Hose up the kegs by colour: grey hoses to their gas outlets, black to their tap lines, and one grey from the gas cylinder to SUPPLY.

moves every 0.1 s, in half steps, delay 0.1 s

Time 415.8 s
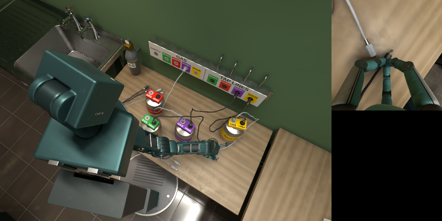C565 R564813314520593470455482413003t500489651i503502650m488507650e486727310

R500492502
R498486502m503498499
R496480503t500504498i495497497m504498498
R497474505t500502501i500500502m499501503
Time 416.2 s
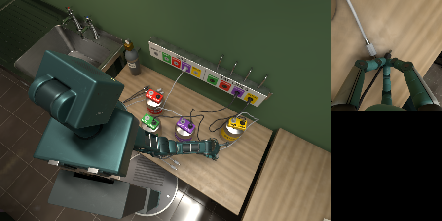C565 R564811315520593470455482413001t500489651i503502651m489506650e485728310

R497472505m500500503
R496480503t500504501i500500501
Rt500506500m504498500
R500500500t500506499m505497500
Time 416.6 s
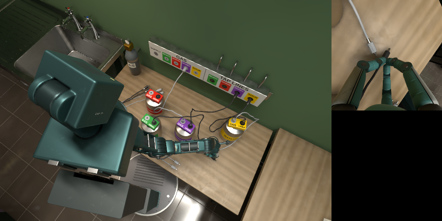C565 R564806315520593470455482413002t500490654i504503653m489506653e482729309

Rm505497500
R500500500t500503498i501500499
R496500499500494500500t500496498i505503499m498501498
R490500500498484498500t500491498i510506499m493504498
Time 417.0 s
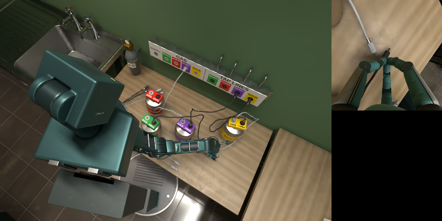C565 R564807315520593470455482413001t500491654i507504653m492505654e482729309

R485498499497474496500t500488499i511506500m490506499
R484498499497472496500
R485498499497474496500
R490500500495478497500i502501500
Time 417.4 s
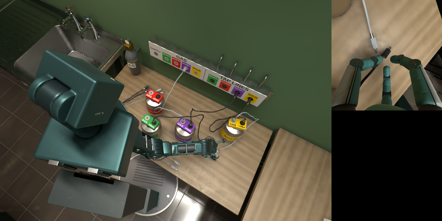C565 R561806315527592473470481407023t500479652i517510653m483510652e478730308

R492500500498484498500
R496500499498490500500
R498500498500494500500
hold
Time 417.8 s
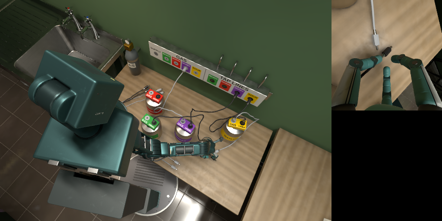C565 R560806315531591474480480404026t500479652i518510652m482510652e475731308

hold
hold
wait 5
R510514498500502500500
R520526496
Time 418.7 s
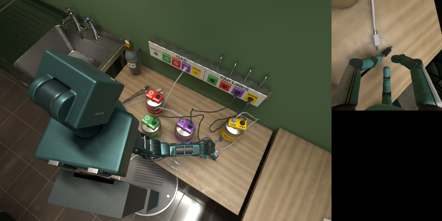C565 R560807315531591474480480404026t500479652i518511652m482510652e476731308

R524530495500502500500
R520528496500502500500
R512528498
R504528499
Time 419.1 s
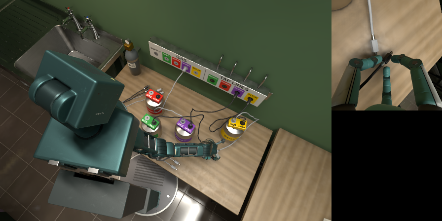C565 R564813314531591474479480404026t500479652i518511652m482510652e482729308

R500526500
R500524500
R500516500
Rt500499501
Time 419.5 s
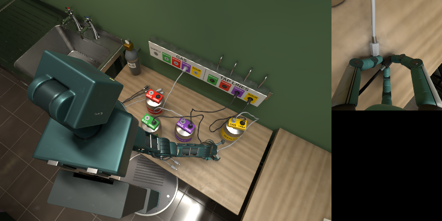C565 R565817314532591474479480404025t500480652i519511652m482510652e486727308

hold
hold
R496510499498500500500t500498501
R496510499498500498500t500501501i501501501m502499500
